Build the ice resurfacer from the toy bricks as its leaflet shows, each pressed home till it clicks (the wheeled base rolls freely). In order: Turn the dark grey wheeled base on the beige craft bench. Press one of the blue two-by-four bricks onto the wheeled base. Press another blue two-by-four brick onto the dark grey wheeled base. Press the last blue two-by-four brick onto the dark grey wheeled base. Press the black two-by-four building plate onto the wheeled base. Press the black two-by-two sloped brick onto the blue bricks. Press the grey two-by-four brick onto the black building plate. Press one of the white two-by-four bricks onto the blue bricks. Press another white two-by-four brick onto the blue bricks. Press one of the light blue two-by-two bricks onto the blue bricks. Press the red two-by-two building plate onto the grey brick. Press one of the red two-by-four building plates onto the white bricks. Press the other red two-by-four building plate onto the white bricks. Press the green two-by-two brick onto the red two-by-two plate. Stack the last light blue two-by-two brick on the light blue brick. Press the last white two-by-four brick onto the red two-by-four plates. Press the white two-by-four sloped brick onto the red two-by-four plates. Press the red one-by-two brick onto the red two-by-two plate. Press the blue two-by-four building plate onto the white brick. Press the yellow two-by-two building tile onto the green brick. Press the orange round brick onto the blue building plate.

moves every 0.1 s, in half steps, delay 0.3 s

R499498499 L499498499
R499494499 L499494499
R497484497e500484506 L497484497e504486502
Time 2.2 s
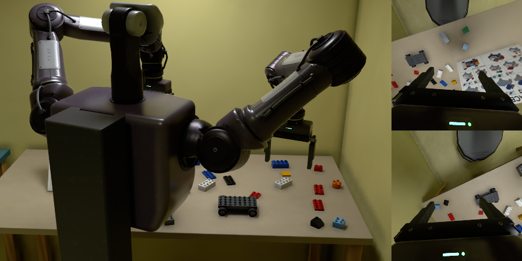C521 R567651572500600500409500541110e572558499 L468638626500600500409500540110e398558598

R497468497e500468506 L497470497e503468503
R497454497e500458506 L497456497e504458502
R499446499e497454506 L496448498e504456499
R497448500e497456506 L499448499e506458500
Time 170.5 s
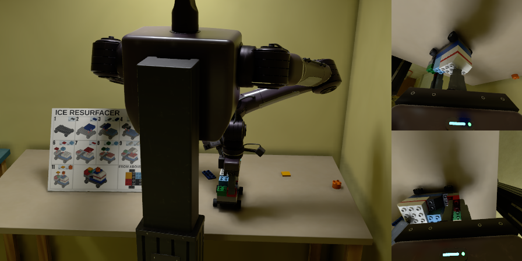C521 R531696614500600500484500401015e600601624 L531687641535582454581499559000e436607668

R499470499 L496500498
R501446504500500500525 L496490498
R523452528500498500500 L496472501
R546472553501496499500 L494460508501502501529
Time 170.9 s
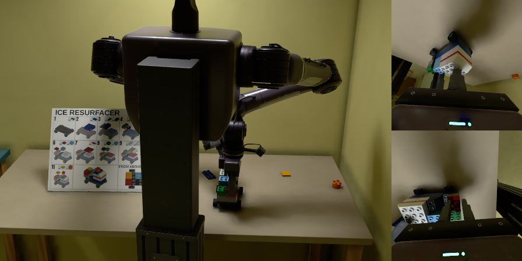C521 R531696613500600500484500401025e600601624 L531687641534582453581500559000e436607668

R561496569500494500500e547460454 L486482526510506508500
R567514579500492500500 L478510547522510515500
R570522582500494500500 L470534562527512518500
R569524581500494500500 L467544571529512517500
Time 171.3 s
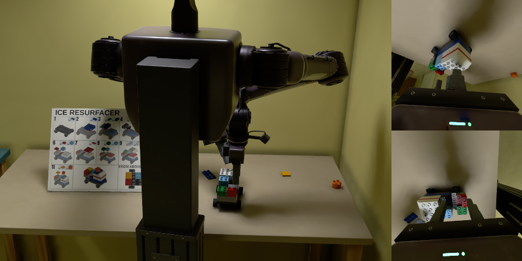C521 R537687620500600500486500401050e606593620 L530682642533582454581500558000e436604668

R567522582501494499500 L466548572530512518500e539476505
R566520581501494499500 L464546573532514517500
R567522579501494499500e495496507 L465544575530514516500
R567522579500492500500e491498514 L467544571530512516500
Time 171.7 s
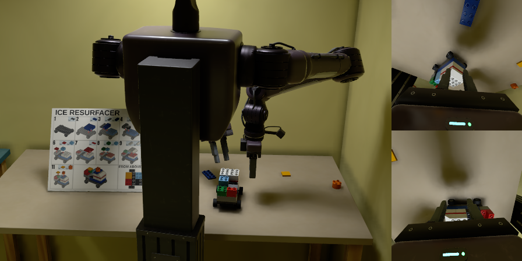C521 R552691638500600500491500400050e613589612 L525688655520593468586500552029e441599670

R566522581500492500500e485502522 L472540564528510513500
R567522579501494499500e479506530 L476530551522508509500
R566520581501494499500 L485516528514506506500
R563520578501494499500
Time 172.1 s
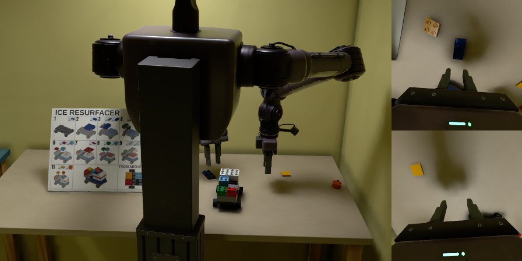C521 R568696657500600500496500400050e612588612 L517699672505599489591500543029e449596670

R554518565501496499500 L499498499501500499500
R540512547501496499500
R522504524
R505500506
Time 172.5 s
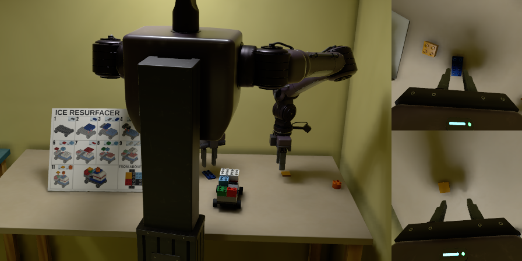C521 R581701673500600499500499400050e608590618 L514703679500600499592501538029e452596670

hold
hold
hold
hold
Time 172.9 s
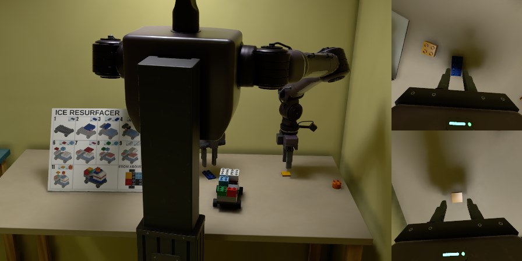C521 R589704682500600500503500400050e604592622 L515703679500600500592500539029e451596670

L499520499
L497542497
L497544497
L499532499
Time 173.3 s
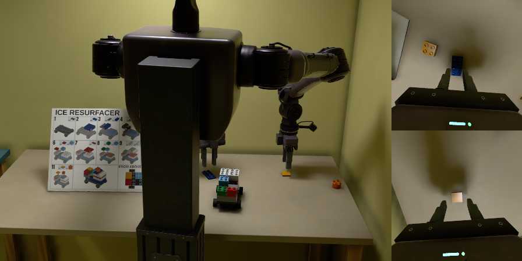C521 R589704682500600500503500400050e604592622 L515704679500600500592500539029e451596670

L497516500
hold
hold
L497500497500500500471
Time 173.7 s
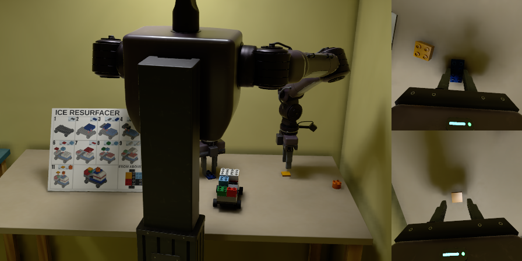C521 R589704682500600500503500400050e605592622 L515712679500600499592500539029e454601668

hold
hold
hold
hold
hold
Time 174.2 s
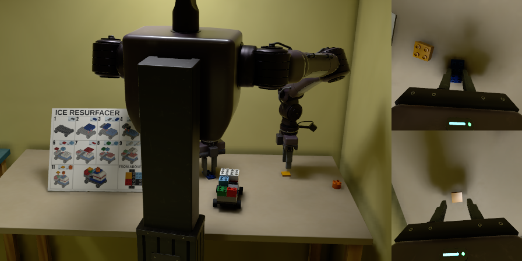C521 R589704681500600500503500400050e605592622 L515712679500600500592500539025e454601668

L497472497
L499440493500498500500
L505414479500492500500
L513406455500480500500
L523418430500454500500e506478503
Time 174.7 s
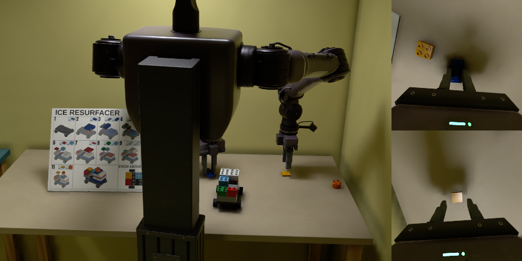C521 R589704682500600500503500400050e604592622 L515708679500600500592500539025e453600669

L532438408500432500500e523492498
L539454397500426500500e544484495
L539464394499426501500e563462491
L536468394499426501500e571456486
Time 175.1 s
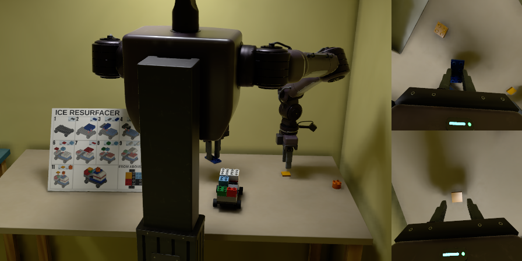C521 R588704681500600500503500400050e605592622 L519690667501600500579499561025e450593671

L533472400500432500500e563470483
L522492426499450499500e543500485
L512512457499470499500e523518490
L504512480499484499500
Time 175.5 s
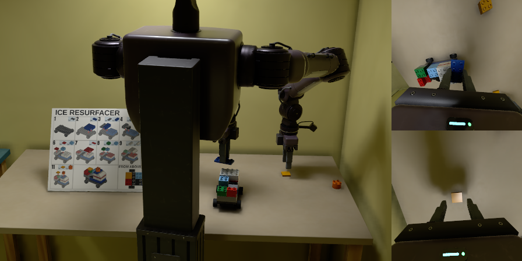C521 R589704681500600500503500400050e604592622 L528682644500600501535499594025e462586669

hold
L499500499500500500500
hold
hold
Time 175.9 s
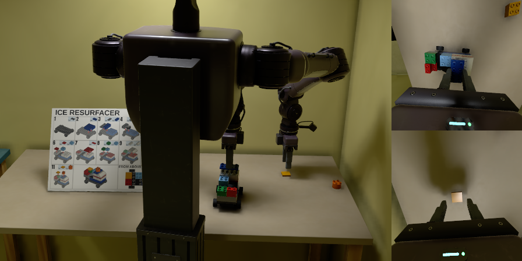C521 R588704682500600500503500400050e604592622 L530683636501600500515500599025e469587666

hold
hold
R497518497 L496510498
R497538497 L496520498
R497546497 L497516497
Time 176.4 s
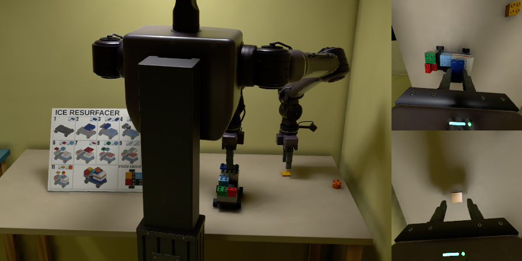C521 R589704681500600500503500400050e604592622 L531683636500600500516500599025e469587666

R497540500500500500468 L497508497
R497522497 L497504497
L499504499
L500502497
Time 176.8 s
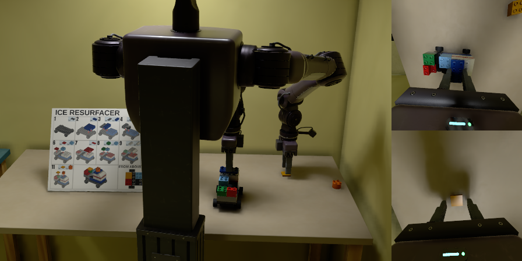C521 R588711681500600500503500400050e602596623 L530686636500600500516500599025e469589666

R499498499 L501502499
L500508500
L499518499
L497524497
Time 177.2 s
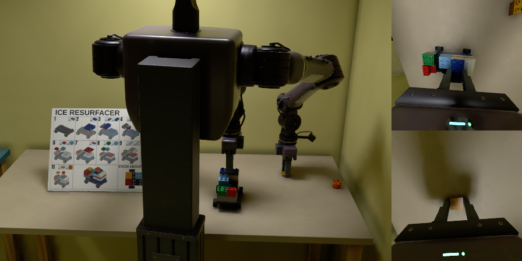C521 R588714681500600500503500400031e601598624 L531687636500600500516500599025e470590665

L499528499
L497526500
hold
L497514500
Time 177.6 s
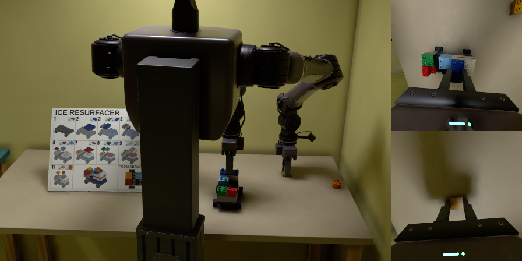C521 R588714681500600500503500400031e601598624 L531688636500600500516500599025e470590665

L497504500
L499500499
L497500497
hold
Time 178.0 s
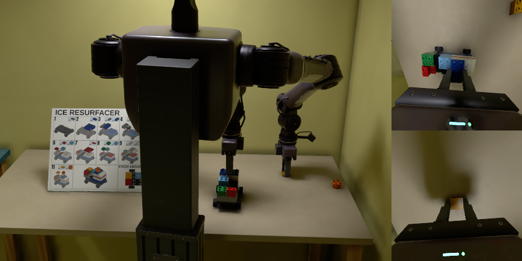C521 R588714681500600500503500400031e600598624 L531688636500600500516500599025e470590665

hold
hold
hold
hold
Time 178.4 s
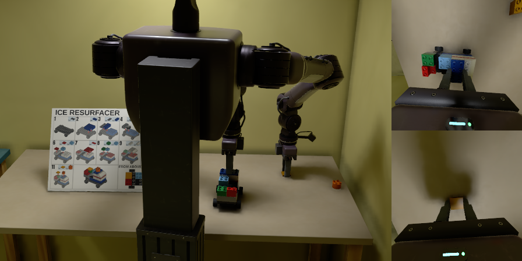C521 R588714682500600500502500400031e601598624 L531688636500600500516500599025e470591665

L499498499500500500510
hold
hold
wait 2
R497494497 L497496500500500500465
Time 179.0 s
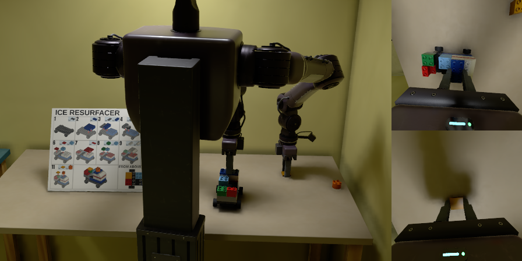C521 R588714681500600500502500400031e601598624 L531688636500600500516500599025e470590665

R495478486500502500500 L496480501
R490460468 L496466504499504493500
R482460435500502500500e543468461 L501474510493522471500e421484529
R474468407500504500500e551472446 L502490514485538448500e368500534
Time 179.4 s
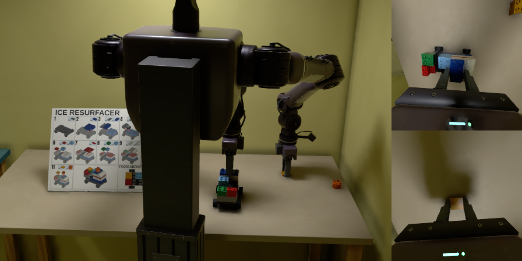C521 R588713681500600500502500400031e601597624 L531688636500600500516500599035e470590665

R471474394500506500500e547484438 L498496518479544438500
R468476394499506501500e540486439 L498500518476544441500
R469476392499504501500 L499506514479534454500
R471476394500504500500 L500514508484522471500
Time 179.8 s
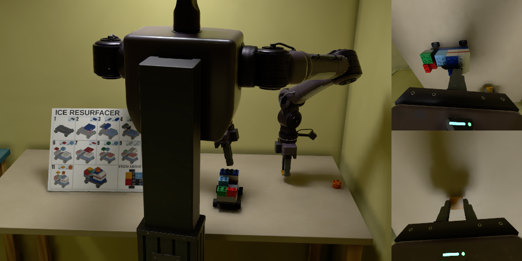C521 R585705665500600501499501400031e611591614 L531683639525596490535501594000e454588671

R462476399500506500500 L501516501491512484500
R449476406499506501500 L500516500
R428474422499504501500 L497514500500500500500
R411474438499504499500e489506532 L496512498
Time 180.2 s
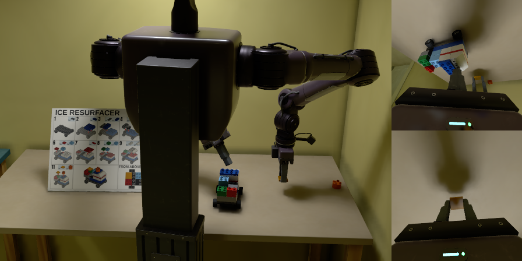C521 R578701645500600501496501400031e619588599 L531685642546583470554500584000e432594671

R400474456499506499500e473506568 L496508498
R395476468
R394476473500504500500
R394476473500506500500
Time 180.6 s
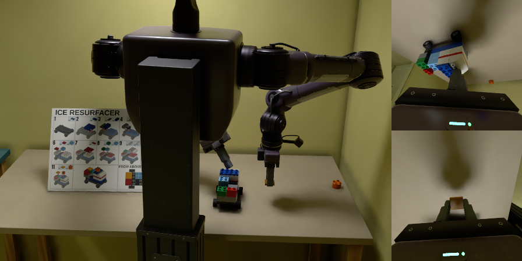C521 R564695627500600501492501400031e620589596 L531687641548582468556500583000e431596670

R394476473499506501500e416516601
R398480474499506501500e398498602
R423498481500504500500e413502574
R452514487500504500500
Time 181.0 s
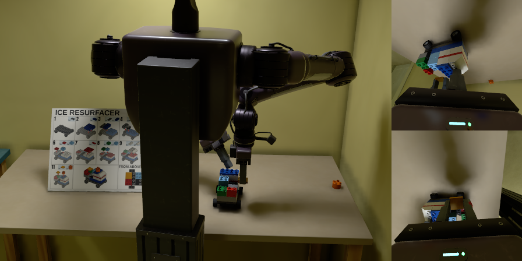C521 R541690621500600500488500401031e608593617 L532687642548582468556500583000e431596670

R476512492
hold
hold
hold
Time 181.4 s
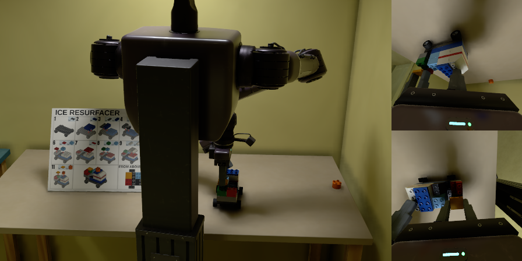C521 R523690617500600500485500401031e591595633 L532687642549581468556499583000e431596670

hold
hold
hold
R501500499
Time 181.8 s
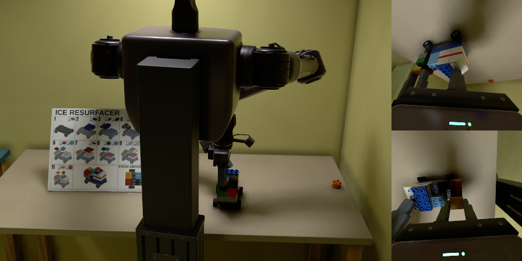C521 R523690617500600500484500401031e590596633 L532687642548581468556499583000e431596670

hold
hold
R500498500
hold
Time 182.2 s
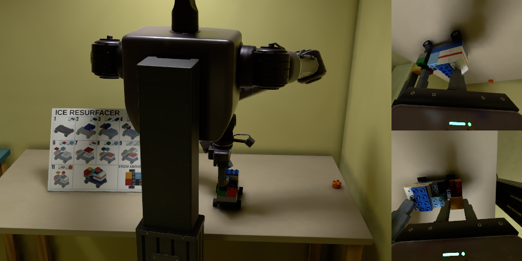C521 R523690617500600500484500401031e590596633 L532687642548581468556499583000e431596670

R499500499
R499510499
R499520499
R500518497
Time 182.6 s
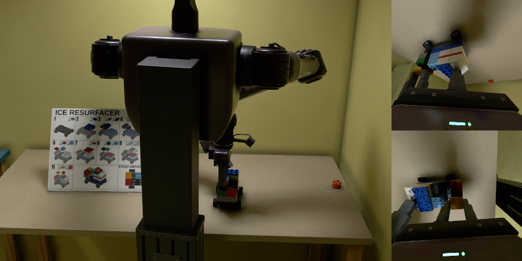C521 R523690617500600500484500401031e590596633 L532687642548581468556499583000e431596670

R500510497
R500504497
R500502497
R501502499
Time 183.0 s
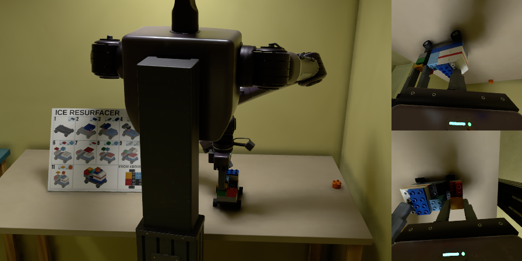C521 R523693617500600500484500401031e590598632 L532687642548581468556500583000e431596670

R501502499
R501508499
R501514499
R501516499
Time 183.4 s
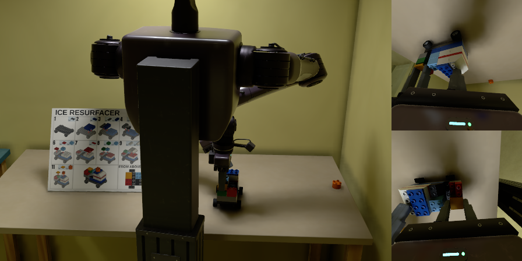C521 R523694617500600500485500401031e590598632 L532687642548581468556499583000e431596670

R500516500
hold
hold
R501506499
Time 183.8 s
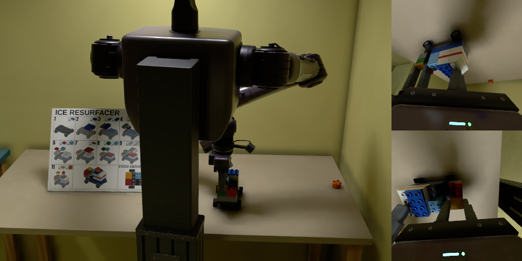C521 R523695617500600500484500401031e591599632 L532687642549581468556499583000e431596670

R501500499
R501498499
hold
R500498497
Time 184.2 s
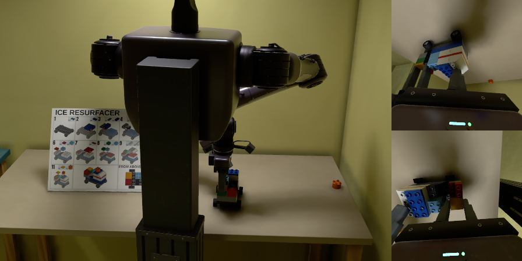C521 R523695617500600500484500401031e590599632 L532687642549581468556499583000e431596670

hold
hold
hold
R499498499501500499510
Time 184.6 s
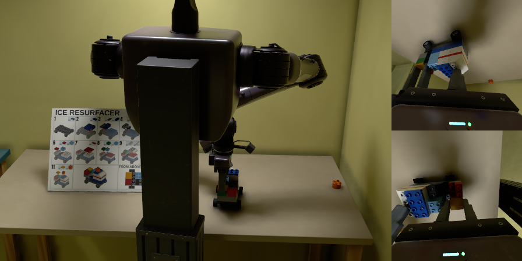C521 R523695617500600500485500401031e591599632 L532687642548581468556499583000e431596670

R499498499501500499504
R499498499500500500510
hold
hold
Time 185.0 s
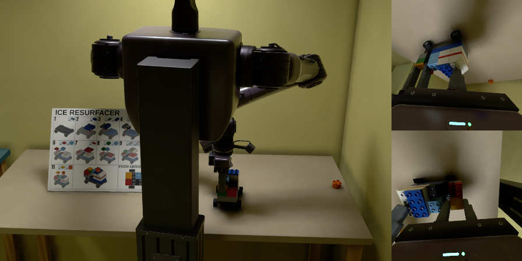C521 R523695617500600500485500401031e590599632 L532687642548581468556499583000e431596670

hold
hold
hold
R500498500
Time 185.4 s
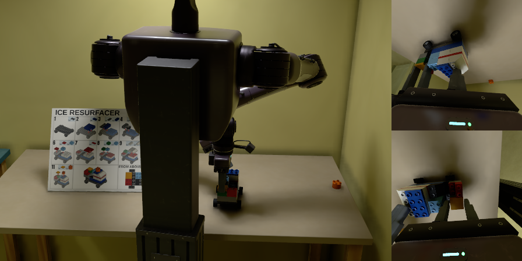C521 R523695617500600500485500401036e590599632 L532687642548581468556499583000e431596670

R500474500 L496502498
R503446500500500500488e500454508 L496494498
R531448510501510499500e532444490 L494478500
R570468523500522500500e576448447 L493460501501500501540
R598492533500532500500e603464414 L472484520512500519540
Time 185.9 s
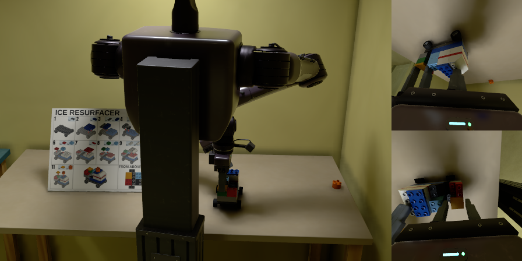C521 R524693617500600500485500401041e591598632 L531687642548582468556500583000e431596670

R613512538500536500500 L446522544526500541540
R619522541500536500500 L428550560533500551540
R619522541500536500500 L419562566534500553538e576478503
R614522542501536499500 L429554559531500545500e571484500
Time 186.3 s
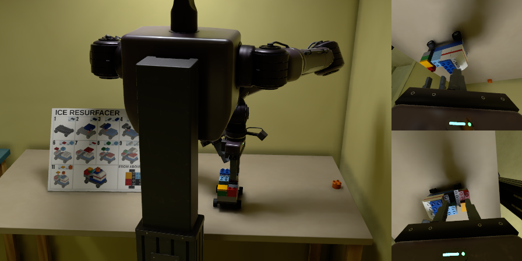C521 R537685622500600500470500405041e604587623 L528683644543585471556500583000e431591671

R611522542501536499500 L447540543524500532500
R612520539500538500500e518492446 L466522523515500519500
R613518540500538500500e510496461
R611520542501536499500e507502475
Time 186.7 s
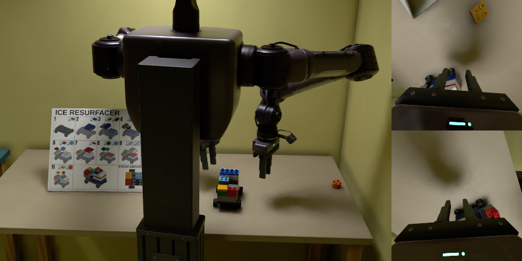C521 R560690630500600500448500415029e619585599 L514693656512599491556501583043e445585672

R613522540500536497500e503504489
R614520542500536497500e498506504
R613520540500536500500e495508518
R611520542500536500500e492506527
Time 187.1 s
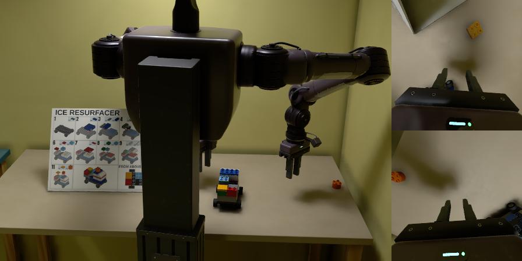C521 R586695639499600500426499433029e623585589 L509697660500600500556500583045e449586671

R610520540501536499500
R592516532501530499500
R568510524501522499500
R538504514500512497500
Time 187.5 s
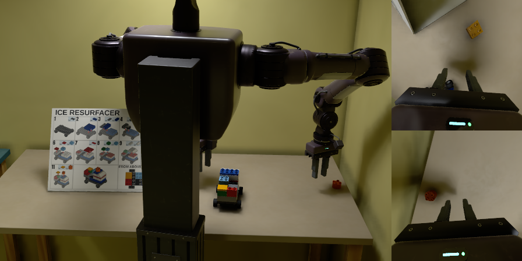C521 R615700650499600499409499459029e622586591 L509697660500600500556500583045e449585671

R511500503
hold
hold
hold
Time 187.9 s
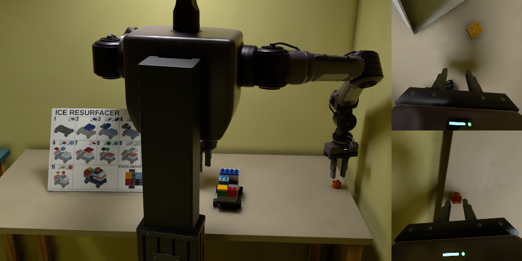C521 R630703656500600500403499475029e620589597 L509697660500600500556500583045e449586672

hold
hold
R496496498
hold
hold
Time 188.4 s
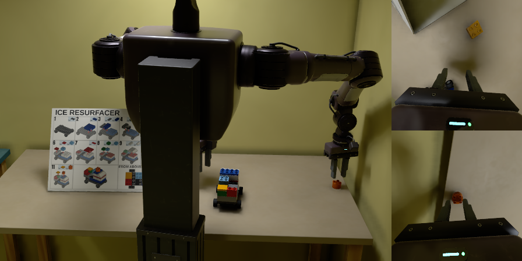C521 R631704656500600500403500475029e620589597 L509697660500600500556500583045e449586672

hold
R496512498
R496524498
R497526497
R497520497
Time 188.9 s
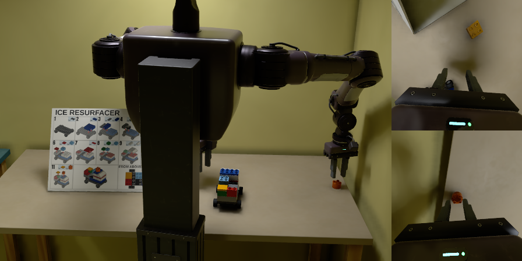C521 R631703656500600500403500475029e620589597 L509697660500600500556500583045e449586672

R497510497
hold
R499500499500500500471
hold
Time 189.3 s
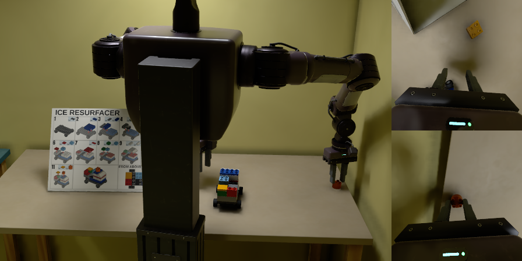C521 R630709656500600500403500475029e619591599 L509697660500600500556500583045e449586672

hold
hold
R497500497
hold
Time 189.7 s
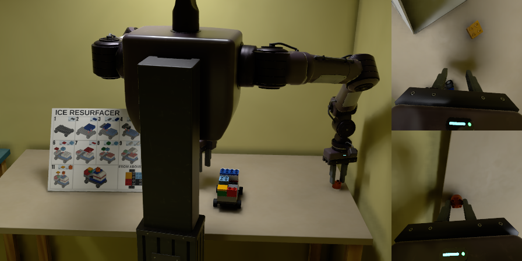C521 R630709656500600500403500475025e619592599 L509697660500600500556500583045e449586672

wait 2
R485478495500496500500
R468458491500492500500
R440456487500480500500
R410466479500470500500e506476486
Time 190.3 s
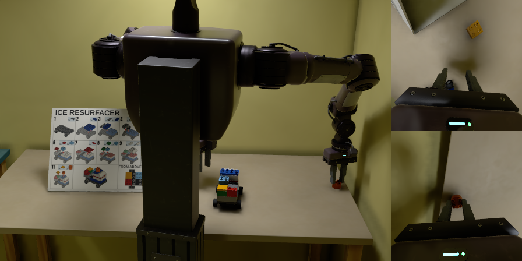C521 R630709656500600500403500475025e619592599 L509698660500600500556500583045e449586672

R396470478500466500500
R395470480500466500500
R396472478500466500500
R398472477500466500500
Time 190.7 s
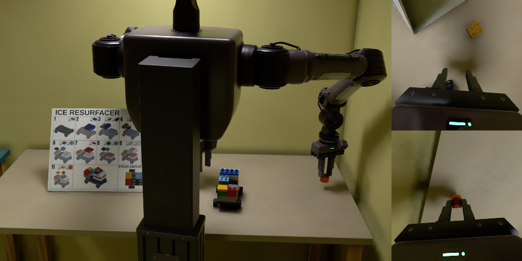C521 R615700653500600500409500459025e621586593 L509697660500600500556500583045e449585672

R396472478499464501500e495488524
R396470478499464501500
R396470478500466500500
R395472480500466500500
